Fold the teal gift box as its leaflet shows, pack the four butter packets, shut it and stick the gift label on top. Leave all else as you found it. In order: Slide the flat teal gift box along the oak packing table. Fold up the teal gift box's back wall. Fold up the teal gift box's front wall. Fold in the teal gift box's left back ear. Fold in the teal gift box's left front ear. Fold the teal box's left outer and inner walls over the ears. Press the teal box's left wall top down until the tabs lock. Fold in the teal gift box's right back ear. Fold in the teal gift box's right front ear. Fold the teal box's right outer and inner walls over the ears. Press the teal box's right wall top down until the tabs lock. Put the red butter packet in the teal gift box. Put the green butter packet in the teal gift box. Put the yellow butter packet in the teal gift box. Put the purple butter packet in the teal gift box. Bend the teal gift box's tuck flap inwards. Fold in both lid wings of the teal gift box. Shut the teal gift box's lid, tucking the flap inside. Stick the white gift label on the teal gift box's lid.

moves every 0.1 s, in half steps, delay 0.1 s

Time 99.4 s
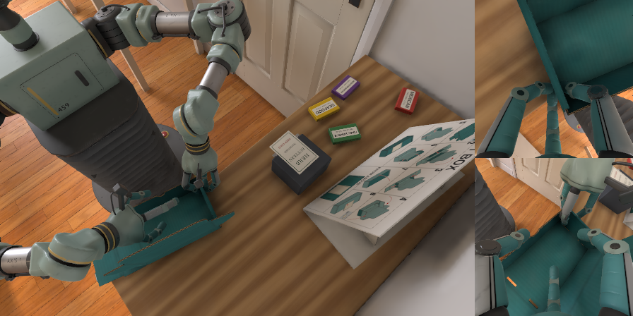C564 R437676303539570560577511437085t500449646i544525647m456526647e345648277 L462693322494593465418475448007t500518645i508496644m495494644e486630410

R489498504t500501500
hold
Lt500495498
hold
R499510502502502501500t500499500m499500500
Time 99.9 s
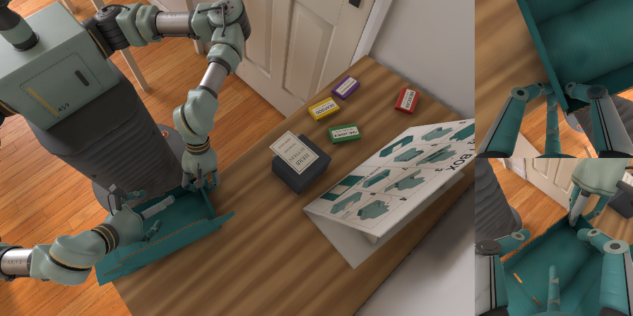C564 R436676303536571561578513439084t500450646i544525647m457525647e345648277 L463693322494593465418475448007t500517645i508495645m495493644e486630410

R500534506506506502500 Lt500495497
R500554506510510503500
R499562504511510502500
R497556503 Lt500495497
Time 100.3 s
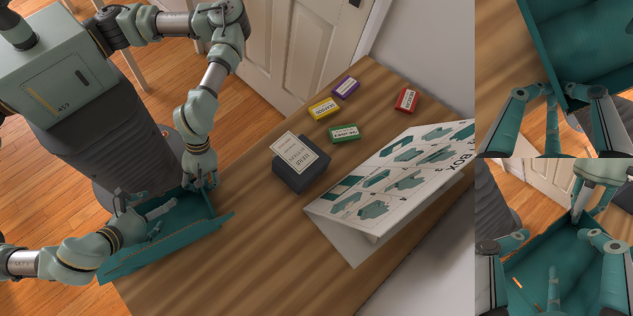C564 R436683304538568562575517436085t500449646i544525647m456525647e344654276 L463693322494593465418475448007t500517644i508495645m495493644e486630409

R496548502504504501500
R494536500t500502500i498499500m502499500 Lt500494497
R496524499t500507500i492495499m508495499
R497520500500500500500t500517498i481489496m516490497
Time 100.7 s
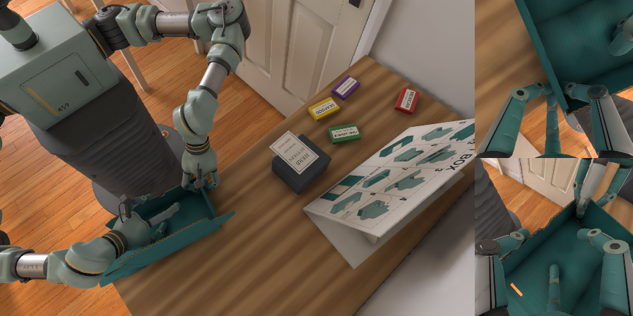C564 R435689304539568563574518435078t500450646i542524647m464523646e343658276 L462693322495593465418476448007t500517644i508495645m495493645e486630409

R498514499t500525495i472484492m523485493
R498508499t500517497i481489495m514490496
R497504497t500514498i488493498m510493498
R497500497t500506500i497498501m502498501
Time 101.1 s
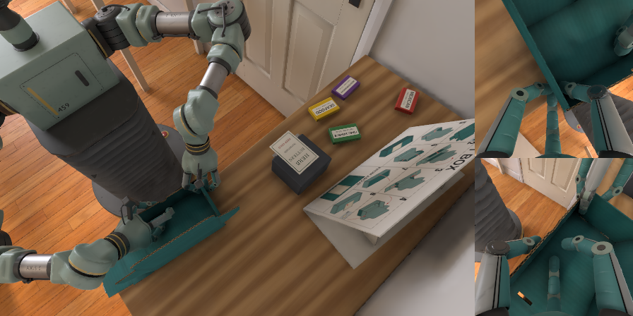C564 R435691303539567563574518435031t500471643i518510641m482511641e343659277 L463693321494593465419476447007t500517644i507494644m494493645e486630409

R497500497t500497501i506504503m494503503 Lt500493497
R498500499t500487503i516509505m484509505
R498500499t500484503i519511504m481511504
Rm482510503
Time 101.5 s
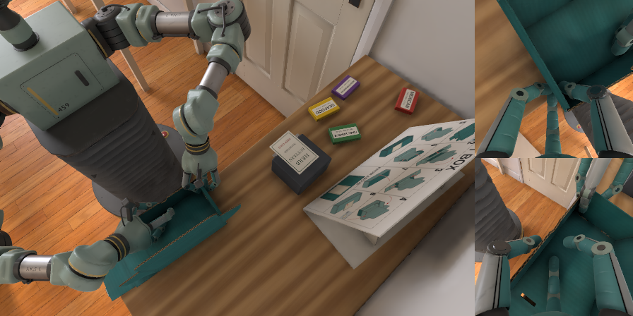C564 R435692303539567563574518435043t500466645i526515645m478513644e343659277 L462693322495594465419476447007t500516644i507494644m494493645e486630409

Rm482510503 Lt500493497
Rm481510502
Rm480511502
Rm479511501 Lt500497499i501502500m499503500
